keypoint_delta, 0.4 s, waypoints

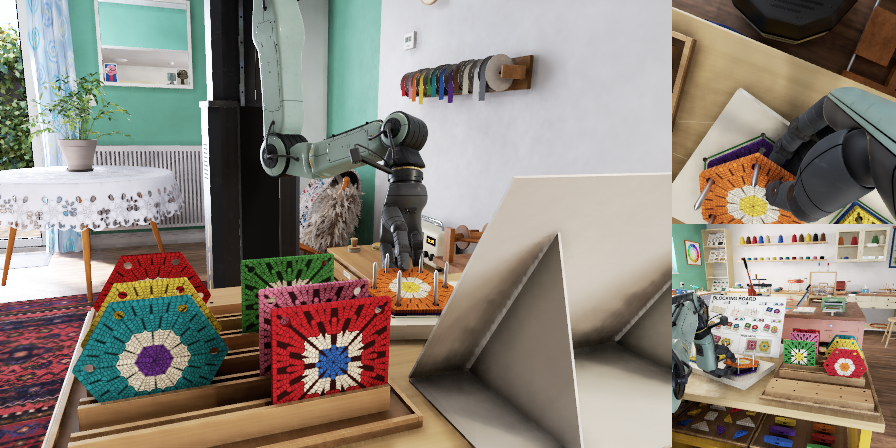R 118 241 793, 5 53 -85, -3 85 53, 11, tips 19 42 148, 31 71 150, 8 71 150, -13 49 73. Camera 304, 0 20 98, 100 -2 0

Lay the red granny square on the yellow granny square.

R498500540499504502499497498t500499500i500500500m500500500r500500504
